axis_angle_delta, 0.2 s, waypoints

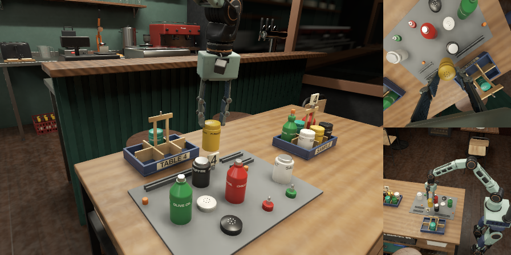R 618 -2 191, 4 10 -99, -91 41 0, 48. Base. Camera 181 -465 416, 57 73 -37, 79 -61 2

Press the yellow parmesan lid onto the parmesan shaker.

position: -2.2 4.7 -0.3; rotation: 0.00 0.00 1.00 5.5; gripper: 3.7
base: 0.0 0.0 0.0
